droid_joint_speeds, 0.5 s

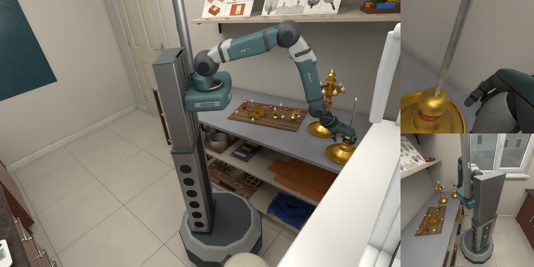R joints 4 69 94 -24 28, 666 -18 120, 15 28 -95, 89 -45 1, 36, tips 15 11 124, 15 82 126, 6 43 74. Torso joints 810. Base. Camera 244 -1036 865, -21 82 -53, 98 15 -15

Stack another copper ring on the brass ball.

[-0.29, -0.09, 0.41, -0.32, 0.01, 0.69, -0.002, 0.005, 0.000, -0.001, -0.005, 0.000, 0.000, 0.000, 0.000, 0.000, 0.000, 0.000, 0.000]
